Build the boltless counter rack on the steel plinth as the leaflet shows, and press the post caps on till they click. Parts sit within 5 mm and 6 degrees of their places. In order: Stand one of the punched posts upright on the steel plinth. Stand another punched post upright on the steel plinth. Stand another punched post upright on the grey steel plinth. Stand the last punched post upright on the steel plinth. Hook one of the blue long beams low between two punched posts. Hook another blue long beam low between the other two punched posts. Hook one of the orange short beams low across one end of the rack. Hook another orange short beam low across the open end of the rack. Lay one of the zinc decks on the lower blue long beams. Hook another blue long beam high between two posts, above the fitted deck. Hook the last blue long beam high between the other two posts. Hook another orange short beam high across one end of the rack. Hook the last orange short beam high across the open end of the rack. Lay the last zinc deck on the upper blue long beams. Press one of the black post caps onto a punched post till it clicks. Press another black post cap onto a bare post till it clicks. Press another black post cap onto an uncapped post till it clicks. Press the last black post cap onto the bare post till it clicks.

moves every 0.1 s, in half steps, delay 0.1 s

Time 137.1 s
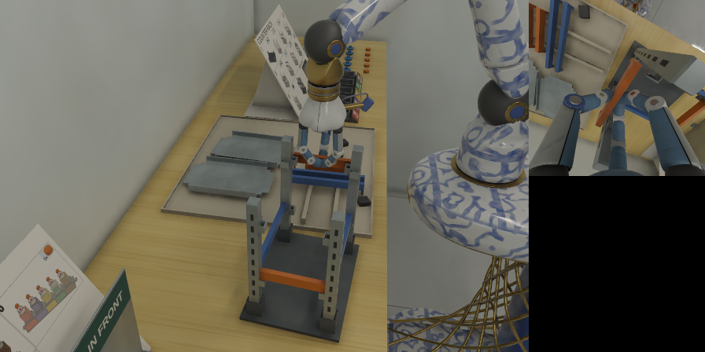C534 R527635466504600507471508405004t500486646i507506644m496506644e592536488

R500580500
R500580500
R501566503
R502536501
R500510500
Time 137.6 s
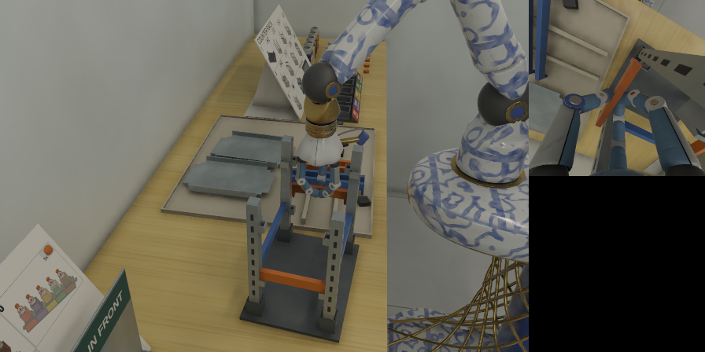C534 R527653466504600507471508405004t500486646i507506644m496506644e583540487

hold
hold
hold
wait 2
R499498497500508500500
R497498492500518500500
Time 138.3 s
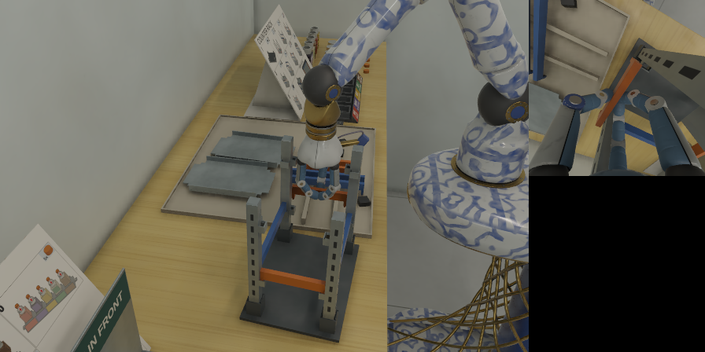C534 R527653466504600507469508405004t500486646i507506644m496506644e583540487

R494500488499520502500
R494500488499518502500
R500498491500516500500
R504498491500512500500
R504500491499500502500
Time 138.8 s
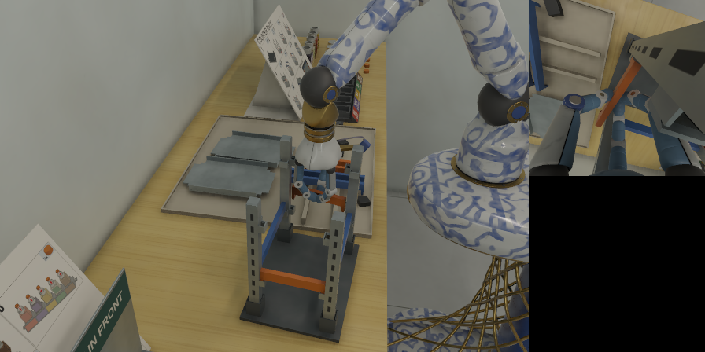C534 R526653463504600506454508412004t500486646i507506644m496506644e583541485

R503500490500488500500
R501500489500482500500
R498502490500480500500
R496506494500484500500
R497512496500490500500
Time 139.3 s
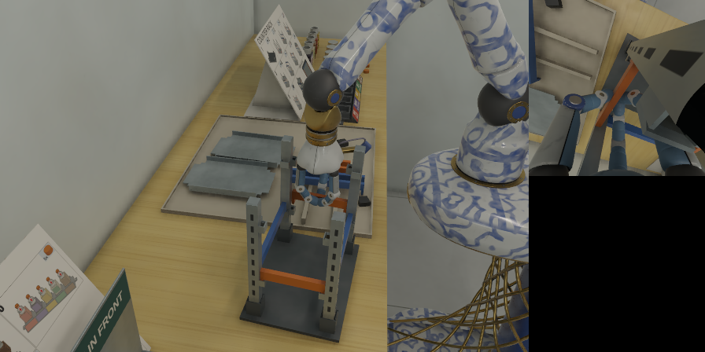C534 R526654460503600507467508406004t500486646i507506644m496506644e582541485

R499516497
R498516499
R499516502
R500516500
R500510500
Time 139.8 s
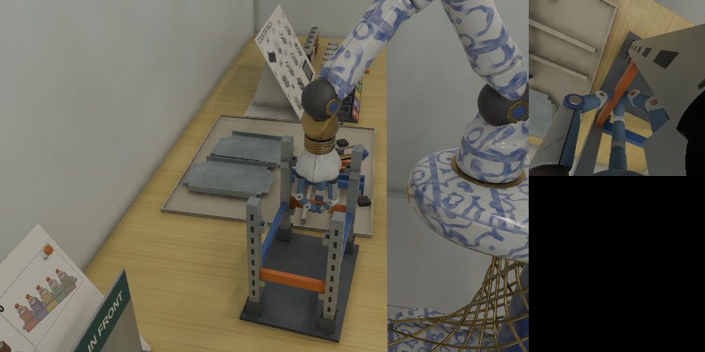C534 R526659460503600507469507405004t500486646i507506644m496506644e579543484

R500504500
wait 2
Rt500511495i490493494m510492493
Rt500501500i499500500m501500500
Rt500499500i501500500m499500500
Rt500498500i501501500m499501500
Rt500498499i502500499m498500499
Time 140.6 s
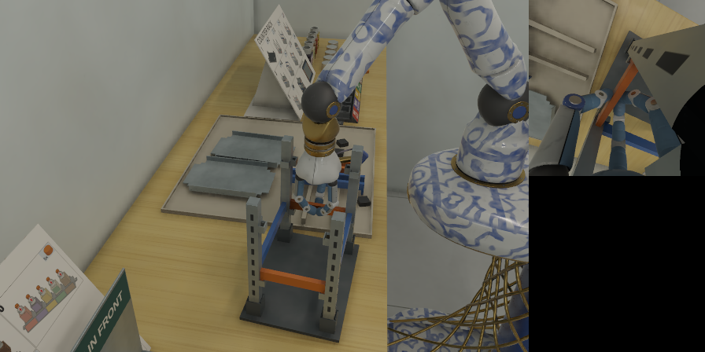C534 R526659460503600507469507405009t500484647i508507645m494508645e579543484

Rt500498499i502501499m498501499
Rt500497500m498501500
Rt500498500m498501500
Rt500500501i502501501m497501501
Rt500501500i504501502m494501501
Ri505501502m493501502
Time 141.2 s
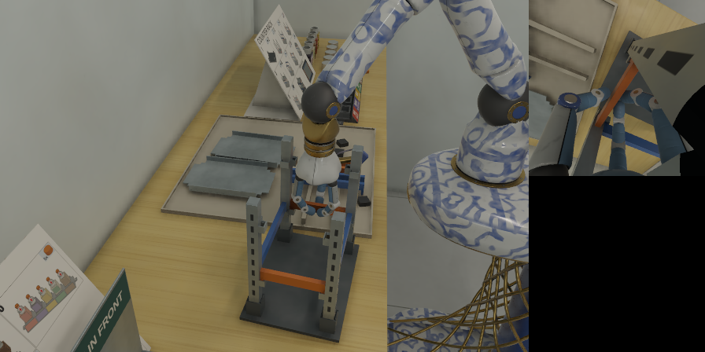C534 R526659460503600507469507405015t500481647i511509644m490509645e579543484

hold
Rt500499500i503501501m496500501
R500492500t500499500
R500478500i502500501
R502470505
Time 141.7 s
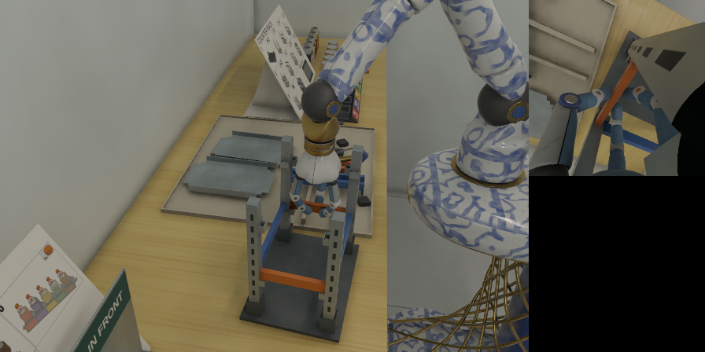C534 R526657460503600507469507405021t500481646i515510646m484509646e580542484

R505470513
R508476526
R511484541
R515486556
R519484567
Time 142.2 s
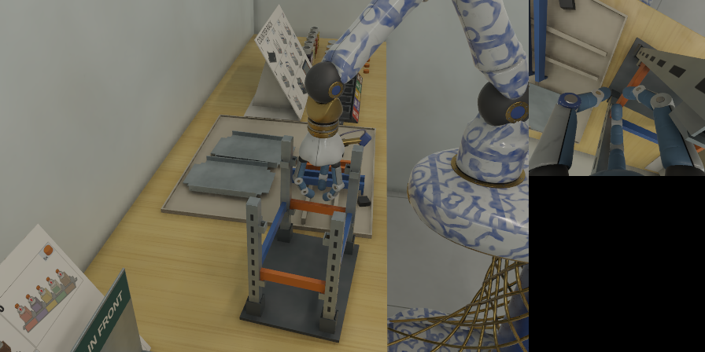C534 R528651469503600507469507405022t500481646i516509647m484509646e587538489

R519482567
R516484559
R512490539
R506496516
hold
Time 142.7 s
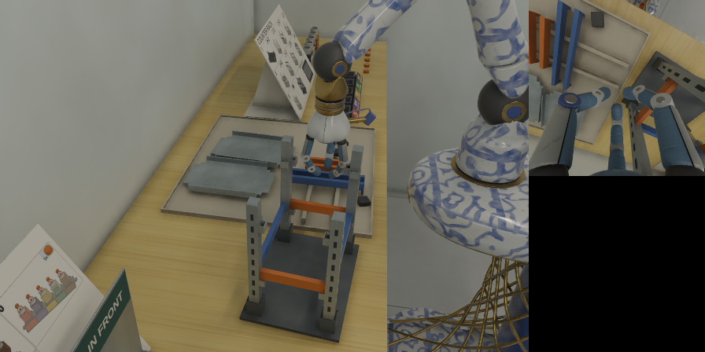C534 R532648482503600506469507405022t500481646i516509647m484509646e593535493

R500500500
hold
R486506511500498500500t500494500i505503500m495503500
R458516527499496502500t500489500i510506500m490506500
R435526542497496501500t500484500i514509500m485509500
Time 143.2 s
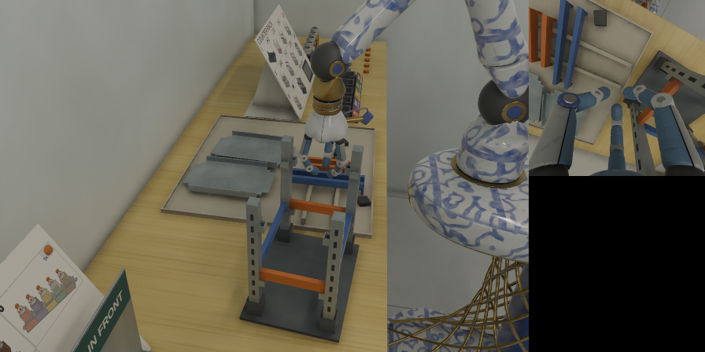C534 R528650484502600506470507405030t500476646i520511646m480511646e590537494

R421532553497496501500t500482500i516510500m483510500
R426530549497496501500t500482500i517510500m483510500
R444522538t500482500i517510500m483510500
R461516526498498504500t500482500i517510500m483510500
R471512519t500482500i517510500m483510500
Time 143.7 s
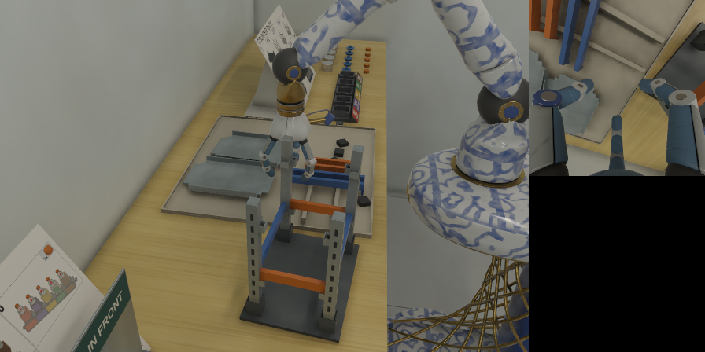C534 R512657496503600504473505404086t500449647i544525647m456525647e576546500

R459516525499498502500t500482500i517509500m483509500
R436524540499498502500t500484500i517509500m484509500
R419534554499496502500t500487500i513507499m487507499
R412538560499496502500t500489500m492505500
R409538561498496504500
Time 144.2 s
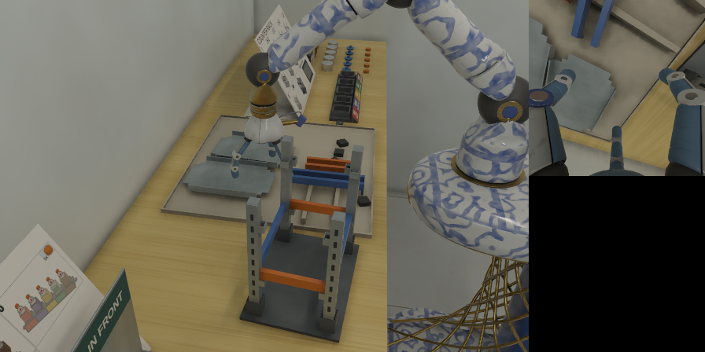C534 R494664507502600503476503403135t500425647i565537647m434538647e563559506

R409538561496496503500t500498500i501501500m499501500
R416534555496496503500
R431528547498496504500
R454520531500496504500
R479508512
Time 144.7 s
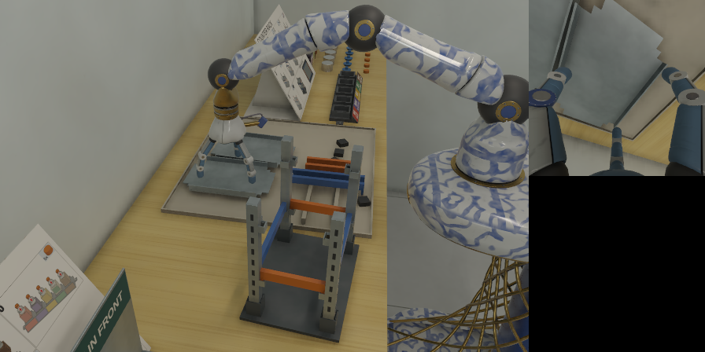C534 R474673521502600500479500402138t500423647i567538647m433538647e550583513

R495500502
hold
hold
hold
hold
hold
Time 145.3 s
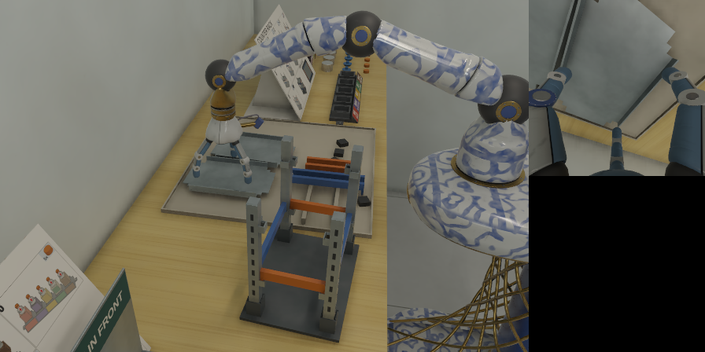C534 R474673521500600501479501402138t500423647i567538647m433539647e550583513

R500502500
R500506500
R502508501
R503510499
R503510499
R502510501
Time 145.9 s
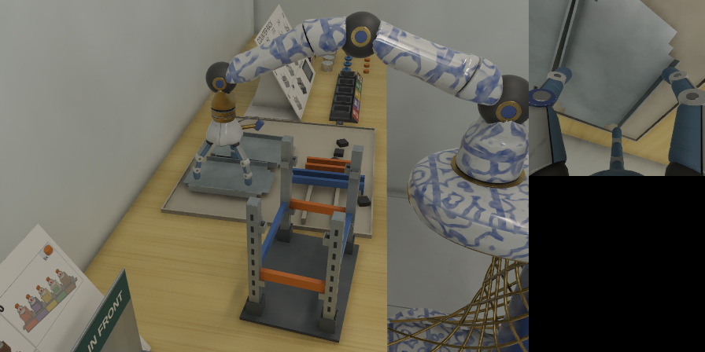C534 R474675521500600501480501402138t500423647i567538647m433539647e550584513

R502510501
R500510500
R500510500
R500510500
R500510500
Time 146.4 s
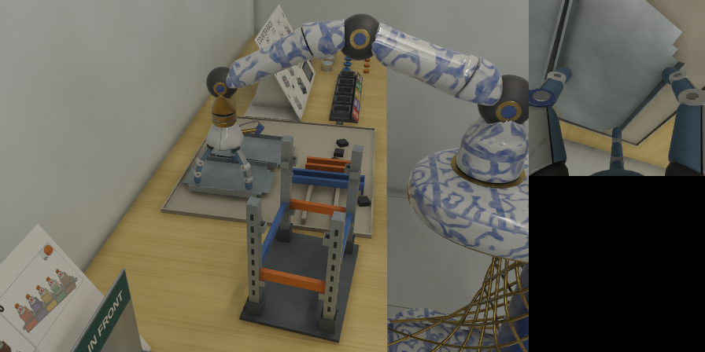C534 R474678521500600500480501402138t500423647i567538647m433539647e549585513

R500510500
R500510500
R500510500
R500510500
R500510500
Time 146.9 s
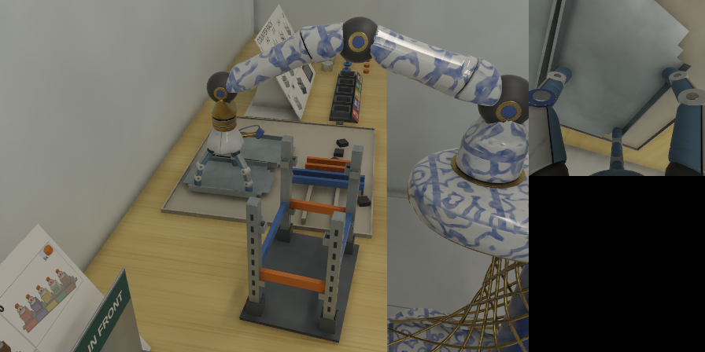C534 R474681521500600500480501402138t500423647i567538647m433539647e549587513

R500500500
hold
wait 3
Rt500501499
R502500501t500494499i506504499m495503499
Rt500485494i509505497m493504498
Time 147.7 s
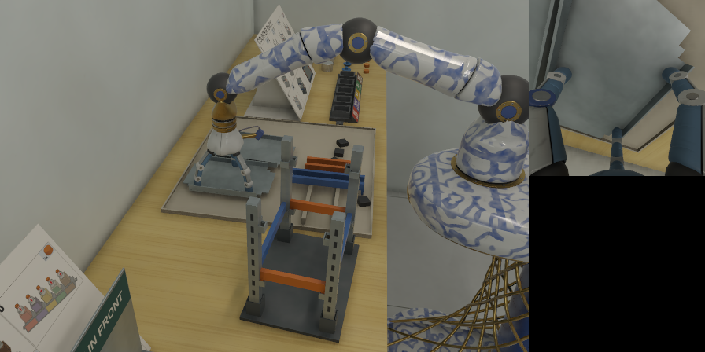C534 R474681521500600501480501402138t500423646i567539646m433539647e549587513

Rt500486495i510506496m493504498
Rt500487494i508504496m494503498
Ri505503498m495503498
Rt500492496i504505498m494505497
Rt500491495i503507498m494508496
Rt500489493i501509497m493511494
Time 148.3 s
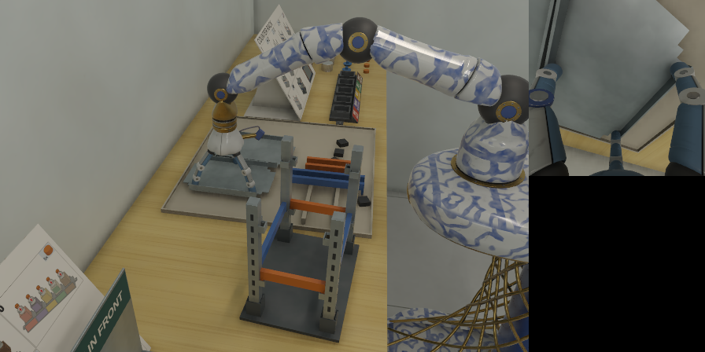C534 R474681521500600501480501402142t500413643i577542645m424541645e549586513

Rt500486492i500510497m493513493
Rt500483490i499511496m494515492
R500498500499502502500
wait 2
Rt500485494i499500501m501504500
Rt500482492m502506500
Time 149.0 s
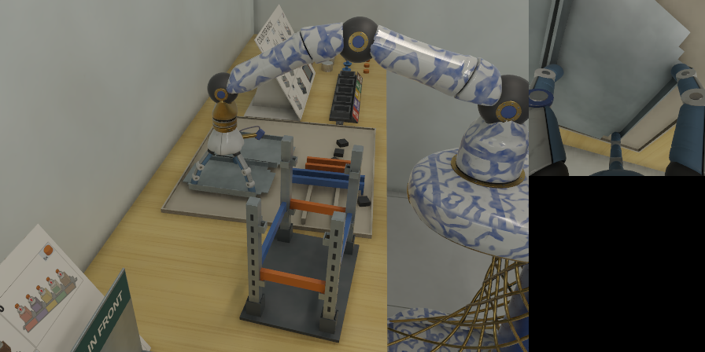C534 R474681521500600501479501402142t500414643i576543643m423542644e549586513

R500500500t500481490i499501502m502508500
R500500500t500477484i498505501m501512498
R500500500t500478484i497509500m500516496
Rt500479484i497513497m498518492
hold
